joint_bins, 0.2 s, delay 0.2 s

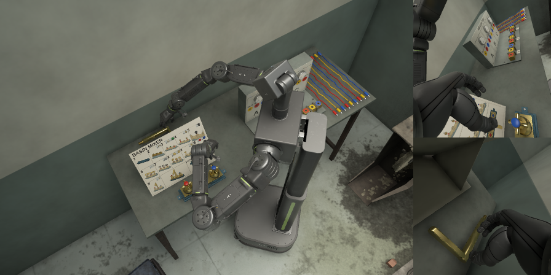R joints 82 20 -123 54 108 -22 -19, 666 -139 140, 8 -17 -98, 70 72 -6, 36, tips 13 15 104, 20 63 105, 6 64 105, -8 34 55, -18 33 50. L joints 58 52 -70 133 84 -63 -20, 334 65 284, -1 -1 -100, 7 100 -1, 50, tips 13 -8 104, 20 -70 105, 6 -71 106, -9 -33 55, -18 -33 50. Torso joints 922. Base. Camera 57 791 1692, 20 -49 -85, -96 -26 -8

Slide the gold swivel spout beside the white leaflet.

128 127 125 127 132 130 127 115 128 128 128 128 128 128 128 128 128 128 128 128 128 128 128 128 128 127 128 128 128 128 159 128 128 128 128 128 128 128 128 128 128 128 128 128 128 128 118 128 128 128
